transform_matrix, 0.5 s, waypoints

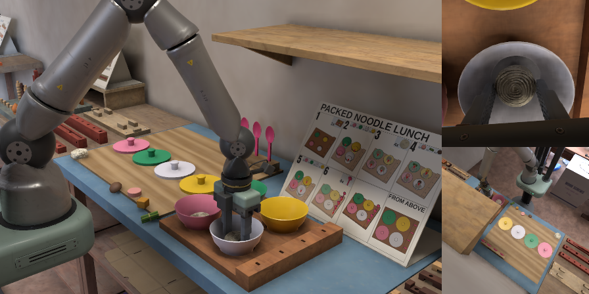R 396 -256 51, -2 1 -100, 1 -100 -1, 52. Base. Camera -238 -1023 650, 57 74 -36, 79 -62 -2
matrix: 1.000 0.009 -0.016 0.396 0.009 -1.000 0.007 -0.256 -0.016 -0.007 -1.000 0.051; gripper: 0.052
base: 0.000 0.000 0.000

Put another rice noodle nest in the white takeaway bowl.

matrix: 1.000 0.007 0.002 0.396 0.007 -1.000 0.008 -0.256 0.002 -0.008 -1.000 0.041; gripper: 0.067
base: 0.000 0.001 0.000
